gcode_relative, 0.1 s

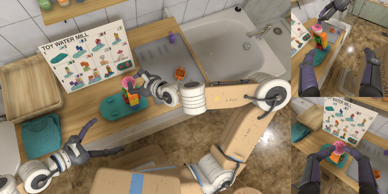R 445 -148 1185, 66 38 -65, 50 -86 1, 21, tips 0 -19 146, 0 19 147. L 275 15 1214, 25 -82 -52, -89 -40 21, 126, tips 0 75 146, 0 -74 147. Base. Camera 141 -80 1880, 30 -12 -95, -37 -93 0

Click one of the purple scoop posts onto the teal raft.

T1 G91 G1 X0.1 Y0.6 Z0.0 A0.0 B0.0 C0.0 S21.9
T2 G91 G1 X0.3 Y0.6 Z-0.1
M100 (base) -0.8 -1.2 0.2
